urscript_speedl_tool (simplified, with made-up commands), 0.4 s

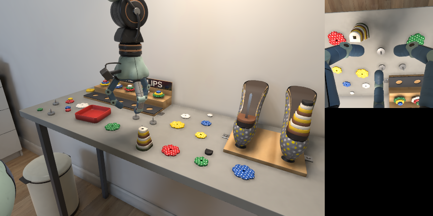R -82 227 527, 0 100 -1, -46 1 89, 55, tips 0 -35 137, 31 18 136, -31 18 137. Base. Camera 1136, 1 40 92, 100 -2 0

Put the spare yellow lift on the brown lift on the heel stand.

speedl(in_tool([0.037, 0.229, -0.055, 0.00, 0.01, 0.19]), a=5)
rq_move(157)
set_thumb([0.000, 0.000, 0.000])
set_index([0.000, 0.000, 0.000])
set_middle([0.000, 0.000, 0.000])
set_base([0.000, 0.000, 0.000])
